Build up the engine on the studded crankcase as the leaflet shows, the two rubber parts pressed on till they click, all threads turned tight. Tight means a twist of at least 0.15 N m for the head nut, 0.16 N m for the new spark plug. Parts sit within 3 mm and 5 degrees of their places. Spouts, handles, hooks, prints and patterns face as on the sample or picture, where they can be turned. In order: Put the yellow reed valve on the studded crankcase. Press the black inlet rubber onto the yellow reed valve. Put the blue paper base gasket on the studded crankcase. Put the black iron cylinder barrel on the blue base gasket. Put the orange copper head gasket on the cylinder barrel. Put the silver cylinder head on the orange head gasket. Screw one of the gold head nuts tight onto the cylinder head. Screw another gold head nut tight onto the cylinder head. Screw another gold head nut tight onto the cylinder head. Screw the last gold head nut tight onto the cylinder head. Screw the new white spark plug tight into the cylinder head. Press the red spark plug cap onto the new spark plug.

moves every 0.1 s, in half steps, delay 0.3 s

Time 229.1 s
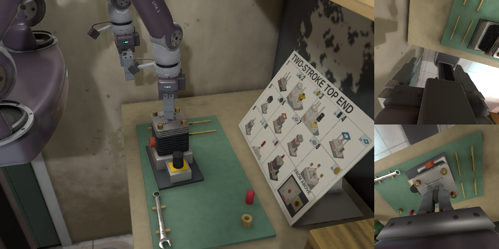C535 R490630440501600500507500600015e462517409 L454620487500600500528500404094e436496475

R498498496500616500500
R498498496500616500500
R498498496500616500500
R498498496499612498500
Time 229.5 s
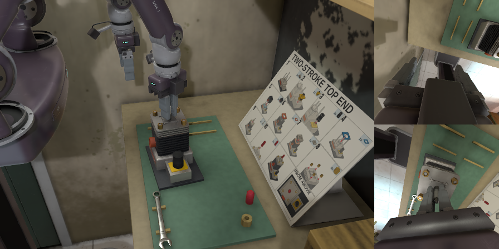C535 R490630440500600500580500561015e462517409 L454620487500600500528500404094e436496475

R498498496499592498500
R498498496500566500500
R498498496500536500500
hold
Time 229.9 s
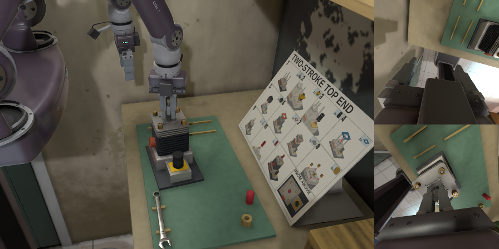C535 R490630440500600500599500483015e462517409 L454620487500600500528500404094e436496475

hold
R498498496500500500510
R498498496500500500509
hold
